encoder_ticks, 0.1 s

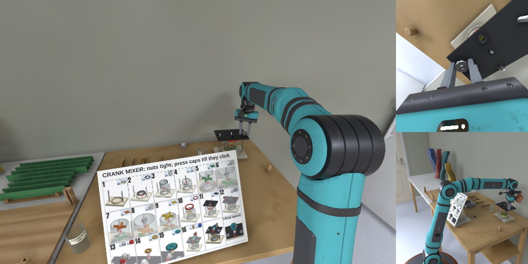R joints -5 13 85 0 81 22, 789 66 945, 0 0 -100, 29 96 0, 29. Base. Camera -66 252 1393, 88 6 -47, 7 -100 -1
1990,2198,3019,2049,2975,2296,29,0,0,2048

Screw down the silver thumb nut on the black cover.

1990,2199,3019,2050,2974,2728,0,0,0,2048
